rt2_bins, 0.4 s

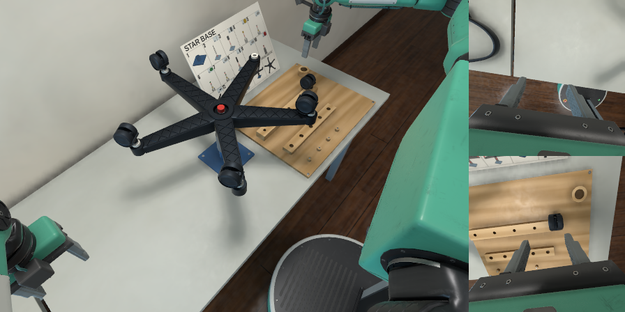R 501 -559 217, 5 -1 -100, -14 -99 0, 61. L 576 419 338, 0 0 -100, -21 -98 0, 72. Base. Camera 243 350 843, 32 -47 -82, -85 -52 -3

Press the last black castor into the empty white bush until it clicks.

0 120 108 68 128 133 118 113 128 128 128 128 128 128 89 128 128 128
